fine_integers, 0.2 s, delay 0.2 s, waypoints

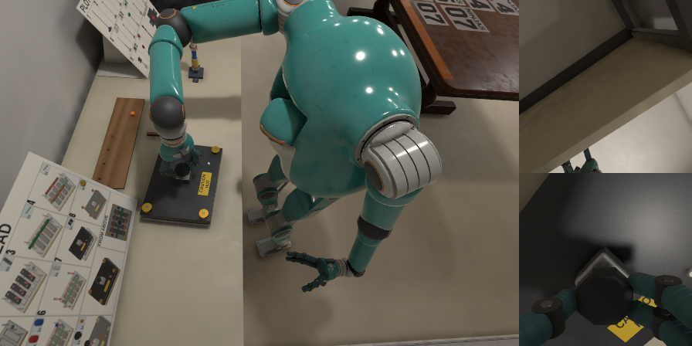R 404 -19 867, 0 0 -100, -91 -42 0, 34, tips 0 -27 145, 12 24 146, -12 23 146. L 102 323 610, 97 -19 14, 7 81 58, 126, tips 0 75 145, 12 -74 147, -12 -74 147. Base. Camera 380 392 1544, -24 -44 -86, -95 30 12
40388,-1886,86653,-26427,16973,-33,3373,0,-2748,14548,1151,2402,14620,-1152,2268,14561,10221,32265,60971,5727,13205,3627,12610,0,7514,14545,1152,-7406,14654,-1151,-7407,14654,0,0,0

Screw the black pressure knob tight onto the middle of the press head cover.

40063,-1986,86652,-20610,23786,79,1889,0,-370,13712,1151,904,14118,-1151,1069,14261,10182,32284,60969,5784,13205,3603,12610,0,7515,14544,1152,-7407,14654,-1152,-7407,14654,20,37,3
